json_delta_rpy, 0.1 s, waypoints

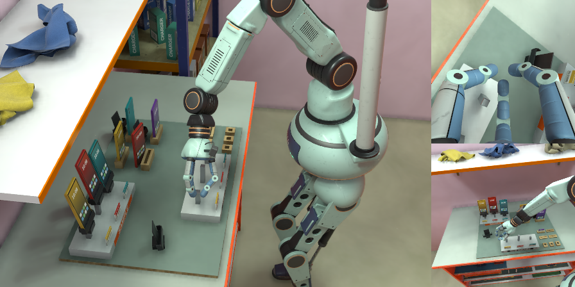R 441 343 130, 12 65 -75, 99 -16 2, 18, tips 0 -17 147, 15 8 146, -15 9 146. Base. Camera 514 1472 1231, -9 -77 -63, -99 11 0

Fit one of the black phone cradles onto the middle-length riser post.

{"arm": {"position": {"x": 85.1, "y": 40.7, "z": 0.0}, "rotation": {"roll": 1.5, "pitch": 3.3, "yaw": 4.0}, "thumb": {"thumb_x": 0.0, "thumb_y": 0.2, "thumb_z": 0.2}, "index": {"index_x": -0.5, "index_y": 0.1, "index_z": 0.0}, "middle": {"middle_x": 0.8, "middle_y": -0.6, "middle_z": 0.0}}, "base": {"forward": -0.2, "left": 0.2, "turn_left": 0.0}}
